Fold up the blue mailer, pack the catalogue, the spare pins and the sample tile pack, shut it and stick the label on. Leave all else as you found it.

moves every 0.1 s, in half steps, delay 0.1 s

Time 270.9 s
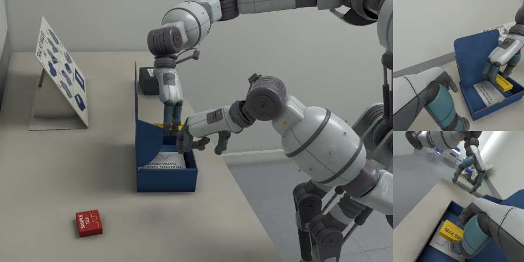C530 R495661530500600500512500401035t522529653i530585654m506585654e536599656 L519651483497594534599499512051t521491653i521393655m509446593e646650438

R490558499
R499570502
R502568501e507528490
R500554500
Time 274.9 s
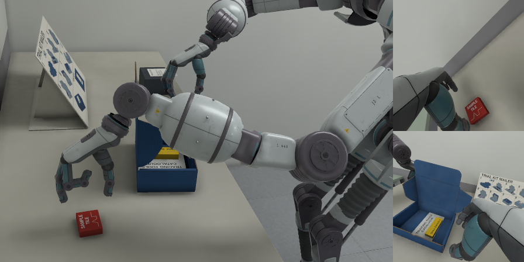C530 R506648563504594466401500487056t522520653i530596654m506596654e560605698 L452667449509597478594499534055t521494653i521390655m509446593e584632456

R502500501 L506498502
R502500501 L506496502
hold
hold
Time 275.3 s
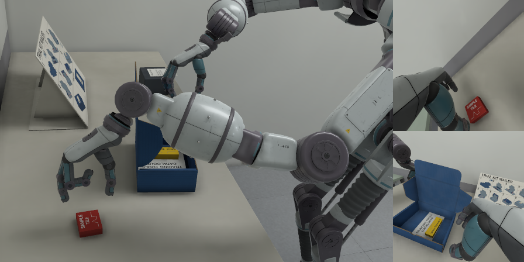C530 R506648564504594466401500487056t522520653i530596654m506596654e561605698 L453667449509597477594499534055t521494653i521390655m509446593e585632456

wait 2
Lt500501500i500498500m500500502
Lt500506501i502492501m499499518
Lt500513500i505489501m498478545
Lt501513500i507484499m497440556
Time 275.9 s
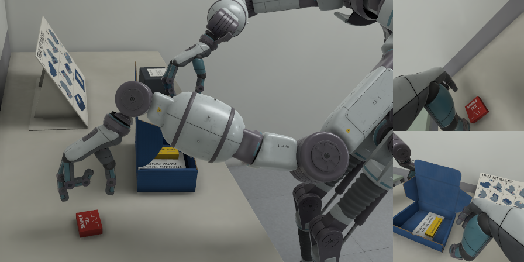C530 R506648564504594466401500487056t522520653i530596654m506596654e561605698 L453666449509597478594499534061t521497654i522385655m508446604e585632456

Lt500514498i507488498m498429541
Li504492498m499444516
Lt500505499m500475502
Lm500491500
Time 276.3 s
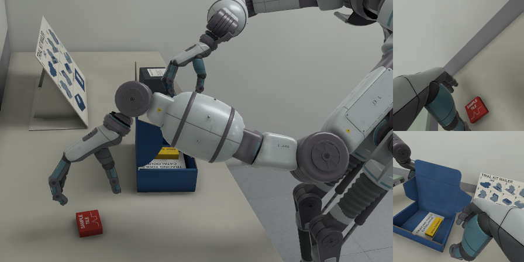C530 R506648564504594466401500487056t522520653i530596654m506596654e561605698 L453666449509597478594499534119t521513652i530371654m505375654e585632456

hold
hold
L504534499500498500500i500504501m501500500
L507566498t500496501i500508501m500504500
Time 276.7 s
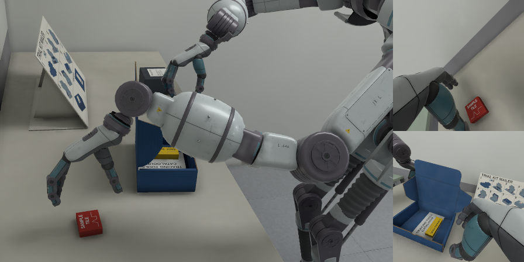C530 R506648564504594466401500487056t522520653i530596654m506596654e561604698 L453668449509597478594499534119t522514652i530371654m506370655e585633456

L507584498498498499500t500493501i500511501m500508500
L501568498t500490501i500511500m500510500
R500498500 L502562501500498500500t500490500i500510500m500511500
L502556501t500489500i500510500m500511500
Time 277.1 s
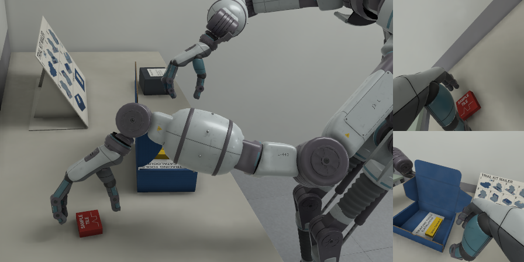C530 R506648563504594466401500487056t522520653i530596654m506596654e561605698 L454682449509597477594499535104t522505653i530384655m506379655e587637458

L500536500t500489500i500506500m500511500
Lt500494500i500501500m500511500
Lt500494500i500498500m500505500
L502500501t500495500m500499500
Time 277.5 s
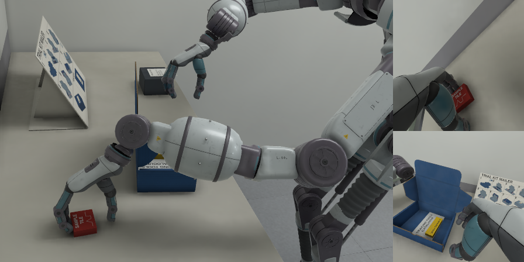C530 R506648564504594466401500487056t522520653i530596654m506596654e561605698 L454688449510597477593499536083t522494653i530388654m506393655e588639460

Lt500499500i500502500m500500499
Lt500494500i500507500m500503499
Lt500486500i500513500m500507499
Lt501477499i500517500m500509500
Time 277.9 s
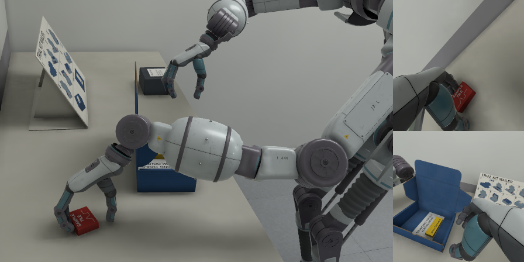C530 R506648564504594466401500487056t522520653i530596654m506596654e561605698 L454688449510597477593499536072t522487653i530393654m506395654e588639460

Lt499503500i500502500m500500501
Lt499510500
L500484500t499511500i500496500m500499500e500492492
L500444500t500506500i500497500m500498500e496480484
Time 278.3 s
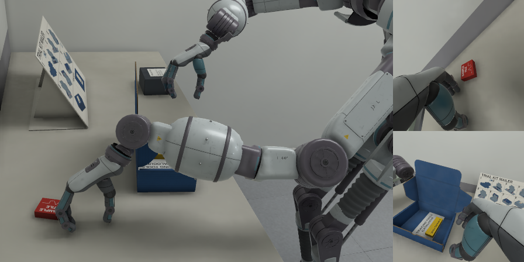C530 R506648564504594466401500487056t522520653i530596654m506596654e561605698 L454687449510597477593499536071t521487653i530396654m506396654e588638460

L498404499t500506500i500495500m500495500e492472479
L500388500t500510500i500491500m500491500e487468481
R502502501 L502408501i500492500m500492500e486474485
L500446500
